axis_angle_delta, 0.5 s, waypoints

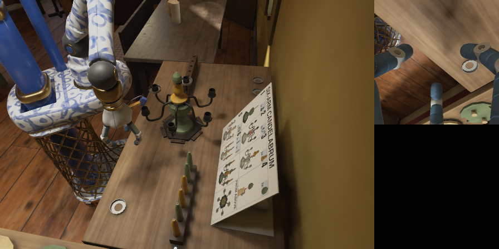R 108 -416 938, 0 1 -100, -33 -94 -1, 68, tips 0 -42 146, 36 21 146, -36 21 146. Base. Camera 111 -998 1551, 24 64 -72, 91 -40 -5

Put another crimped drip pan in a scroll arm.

position: -9.9 -13.3 -12.4; rotation: -0.53 -0.84 -0.08 0.4; gripper: 6.8; thumb: 0.0 0.0 0.0; index: 0.0 0.0 0.0; middle: 0.0 0.0 0.0
